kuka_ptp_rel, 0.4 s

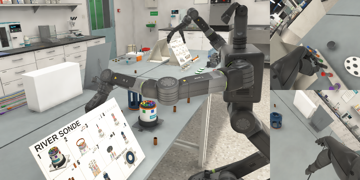R joints 110 82 -59 105 -90 101 -158, 382 -440 386, 0 0 -100, 100 0 0, 96, tips 15 -12 123, 21 106 124, 4 106 125, -13 107 122, -28 104 102. L joints 85 29 -72 49 38 -89 81, 675 379 124, 0 1 -100, -42 -91 -1, 5, tips 15 -32 124, 16 -60 126, 6 -43 74, -10 -40 66, -21 -39 60. Torso joints 262. Base. Camera 199 1235 626, 28 -90 -34, -96 -28 -3

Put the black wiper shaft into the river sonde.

L: PTP_REL {A1 -0.03, A2 0.15, A3 0.03, A4 0.11, A5 0.01, A6 0.01, A7 -0.04}
L: GRIP(0.0)
L: SET_thumb({thumb_x 1.1, thumb_y -4.2, thumb_z -1.2})
L: SET_index({index_x 0.7, index_y 5.7, index_z -2.0})
L: SET_middle({middle_x 0.1, middle_y 0.3, middle_z -2.7})
L: SET_ring({ring_x 0.0, ring_y 0.1, ring_z -2.3})
L: SET_little({little_x -0.1, little_y -0.1, little_z -2.3})
